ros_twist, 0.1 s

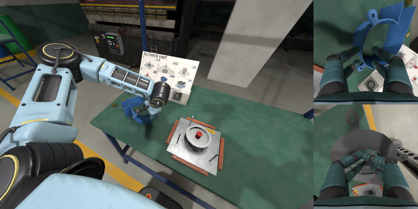R 305 -478 179, 0 0 -100, -93 35 0, 0, tips 19 -10 127, 19 -2 121, -19 18 131, -19 -17 131. L 445 242 108, 24 38 -89, 47 75 45, 25, tips 19 21 131, 19 -21 131, -19 -21 131, -19 21 131. Base. Head 27 46. Camera 124 35 551, 62 32 -72, 45 -89 0

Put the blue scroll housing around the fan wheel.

right_twist: {linear: {x: 0.000, y: 0.000, z: 0.000}, angular: {x: 0.00, y: 0.00, z: 0.00}}
right_gripper: {position: 0.000}
right_thumb: {thumb_x: 0.000, thumb_y: 0.000, thumb_z: 0.000}
right_index: {index_x: 0.000, index_y: 0.000, index_z: 0.000}
right_middle: {middle_x: 0.000, middle_y: 0.000, middle_z: 0.000}
right_ring: {ring_x: 0.000, ring_y: 0.000, ring_z: 0.000}
left_twist: {linear: {x: 0.001, y: -0.003, z: -0.074}, angular: {x: 0.00, y: 0.00, z: 0.00}}
left_gripper: {position: 0.026}
left_thumb: {thumb_x: 0.000, thumb_y: 0.000, thumb_z: 0.000}
left_index: {index_x: 0.000, index_y: 0.000, index_z: 0.000}
left_middle: {middle_x: 0.000, middle_y: 0.000, middle_z: 0.000}
left_ring: {ring_x: 0.000, ring_y: 0.000, ring_z: 0.000}
cmd_vel: {linear: {x: 0.000, y: 0.000}, angular: {z: 0.00}}
head: {pan: 0.00, tilt: 0.00}
